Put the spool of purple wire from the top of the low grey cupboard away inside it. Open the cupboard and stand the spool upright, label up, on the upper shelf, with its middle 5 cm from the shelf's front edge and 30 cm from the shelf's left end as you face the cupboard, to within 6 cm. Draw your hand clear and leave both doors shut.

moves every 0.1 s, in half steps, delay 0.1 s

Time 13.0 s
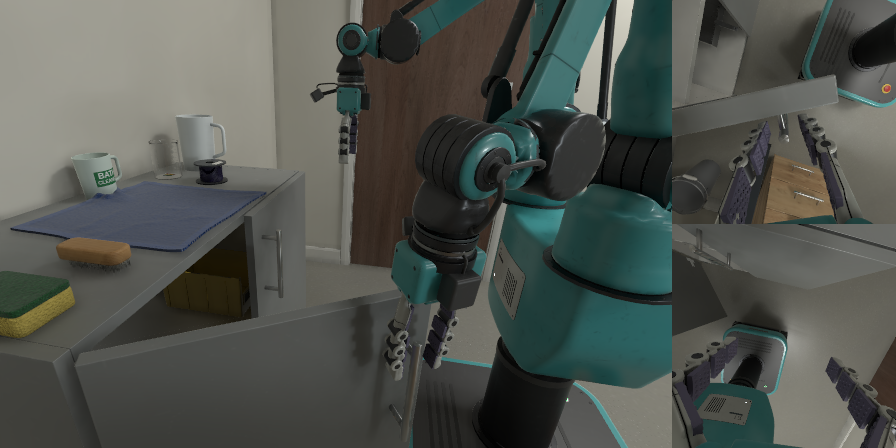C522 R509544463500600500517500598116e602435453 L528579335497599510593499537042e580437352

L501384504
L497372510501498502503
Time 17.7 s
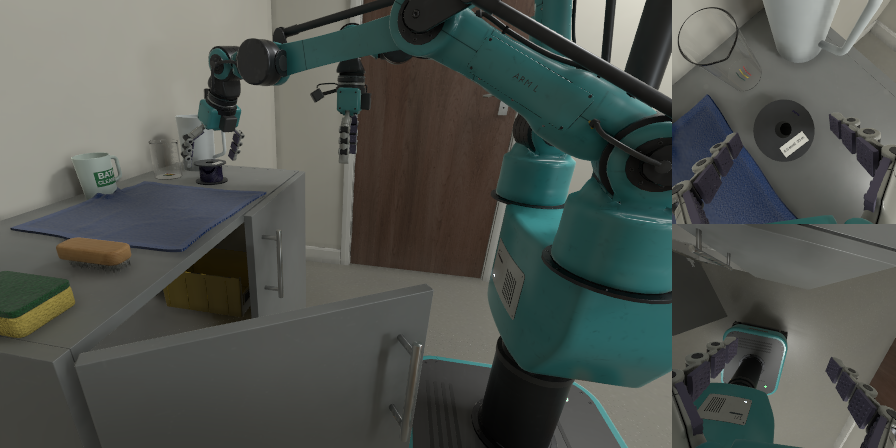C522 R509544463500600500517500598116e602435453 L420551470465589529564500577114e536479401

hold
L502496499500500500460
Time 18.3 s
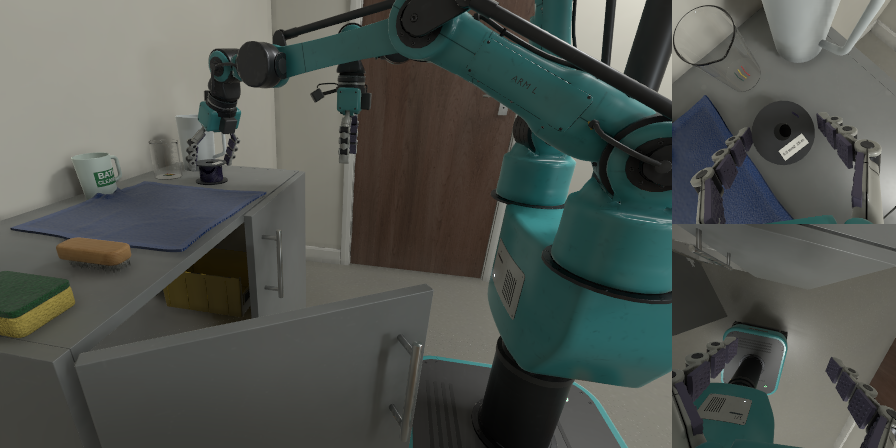C522 R509544463500600500517500598116e602435453 L420552471465589529564500577080e536480401

L501498498500500500490
L501498498500500500490
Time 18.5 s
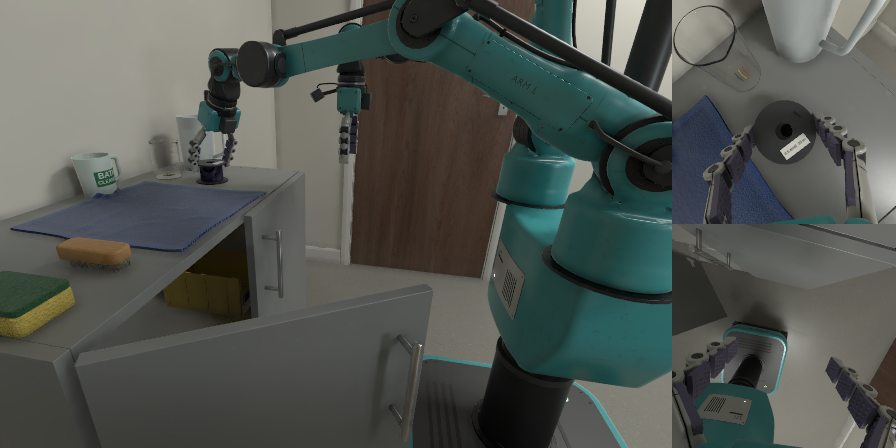C522 R509544463500600500517500598116e602435453 L420552471465589529564500577078e536480401

L502498499500500500490
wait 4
L502486499
L503472495
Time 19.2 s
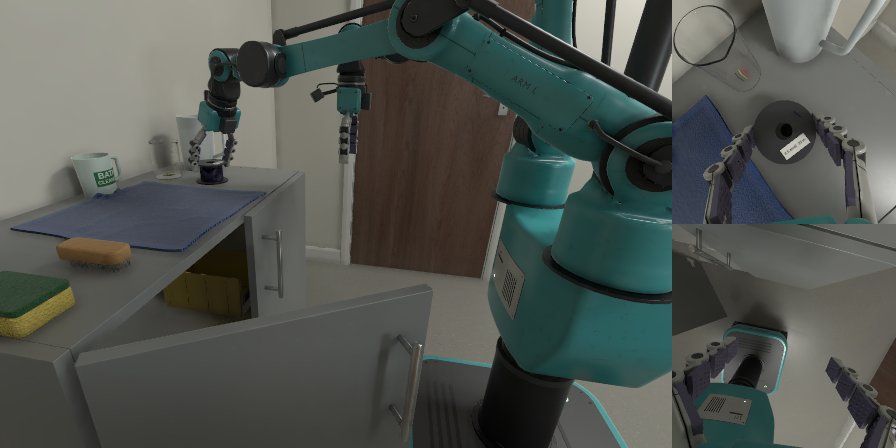C522 R509544463500600500517500598116e602435453 L420552471465589529564500577078e536480401

L509444488
L519424476500498500500
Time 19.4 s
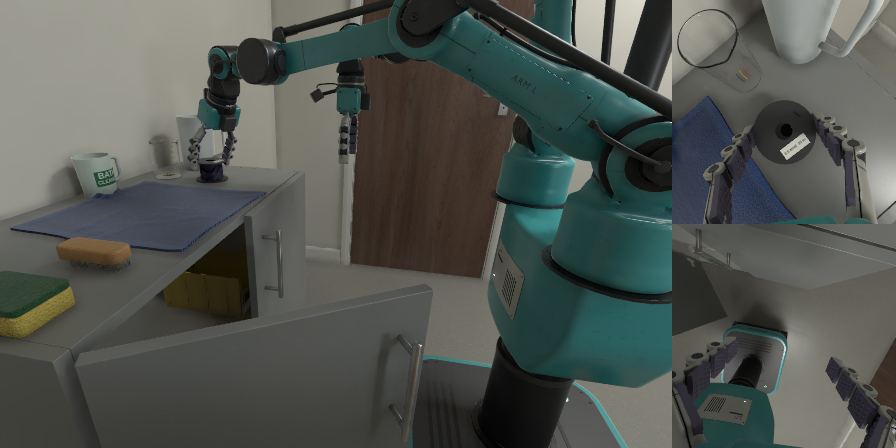C522 R509545463500600500517500598116e602435453 L420549470465589529564500577078e536479401

L536424448502492501500
L552444421502486501500
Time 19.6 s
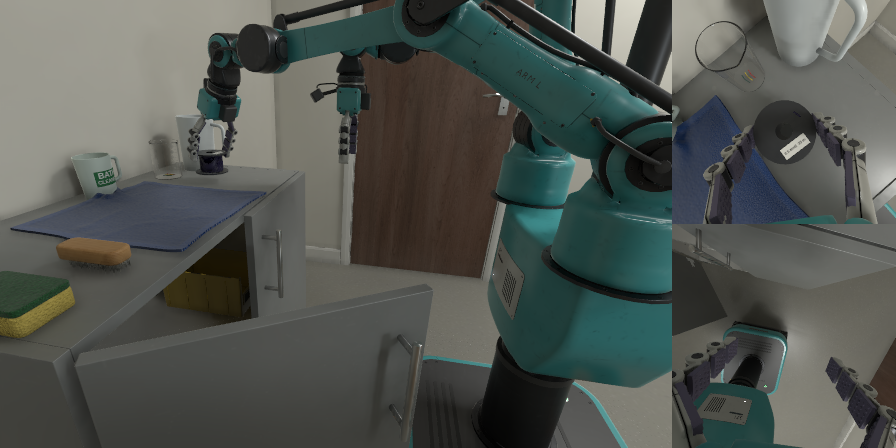C522 R509544463500600500517500598116e602435453 L422543469465589528563500577078e538476400

L562468396500482500500
L569484388500480500500
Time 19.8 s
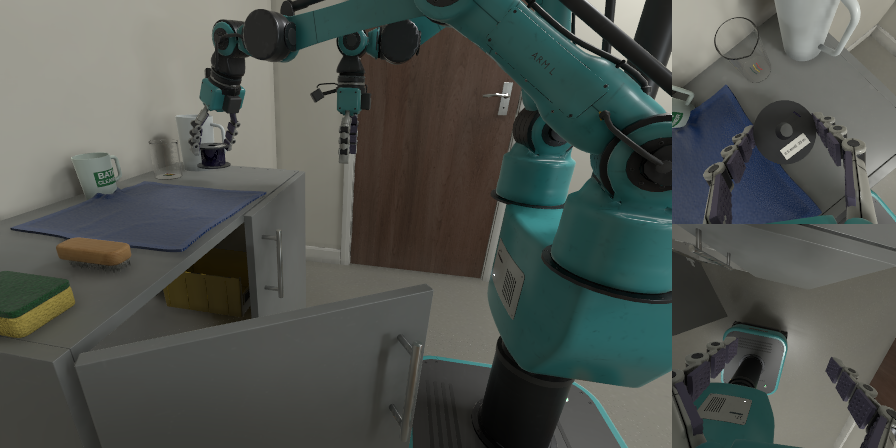C522 R509544463500600500517500598116e602435453 L426539462463589528560500580078e542468396

L570494384498480499500
L570498384499478498500
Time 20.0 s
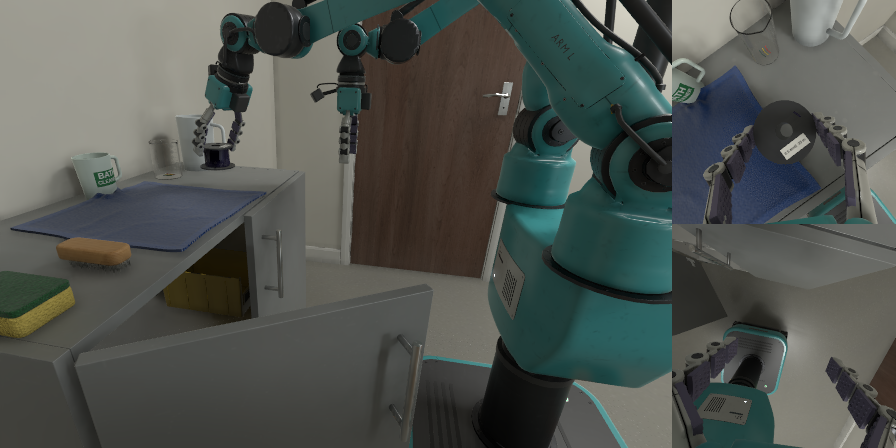C522 R509544463500600500517500598116e602435453 L433538450461589525554500584078e552455389

L570498384499480498500
L570498384499478498500
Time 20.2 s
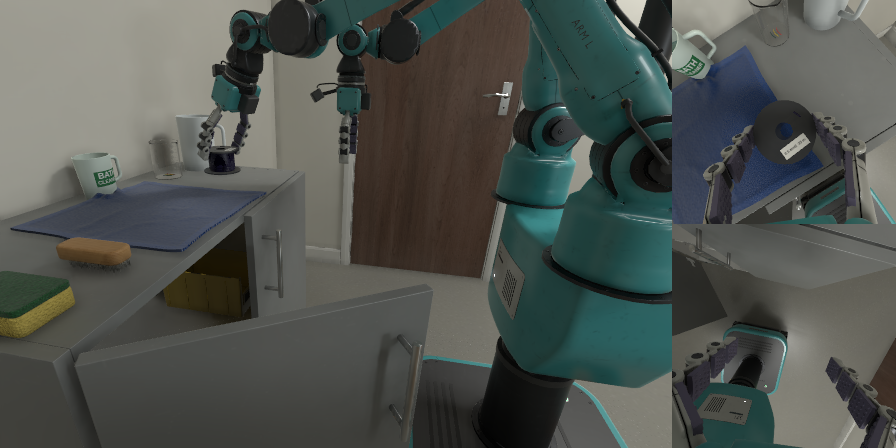C522 R509544463500600500517500598116e602435453 L439538440460589522549500587078e557450385

L570498382498480499500
L570496382498478499500
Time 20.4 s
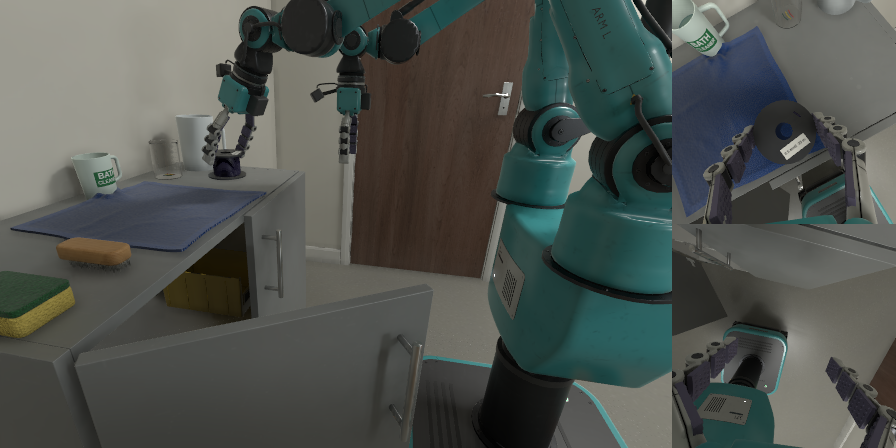C522 R509544463500600500517500598116e602435453 L444538433459589520544500590078e560447382

L570496384500480500500
L570498384501478498500
